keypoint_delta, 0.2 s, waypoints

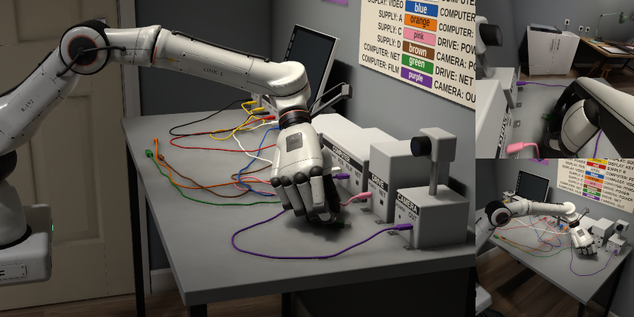R 181 510 1196, 40 91 -10, -28 2 -96, 10, tips 24 44 155, 25 89 157, 9 62 105, -14 58 93, -30 55 84. Base. Camera 1327, 0 31 95, 100 1 0

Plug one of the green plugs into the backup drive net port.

R501515501500500497499500498t500500500i500500500m500500499r500500500l500500500
